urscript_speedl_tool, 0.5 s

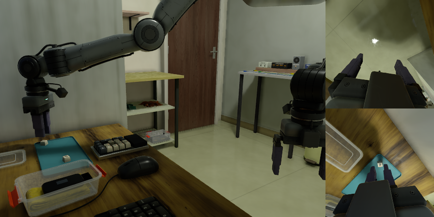R -392 258 740, 0 100 -1, 6 1 100, 24. L 328 288 527, 0 100 0, -97 0 23, 94. Base. Camera 308, 0 24 97, 100 1 0

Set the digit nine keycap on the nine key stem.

speedl(in_tool([0.005, 0.002, 0.000, 0.00, 0.00, 0.02]), a=5) # right
rq_move(190) # right
speedl(in_tool([0.000, 0.000, 0.000, 0.00, 0.00, 0.00]), a=5) # left
rq_move(0) # left
set_base([0.000, 0.000, 0.000])
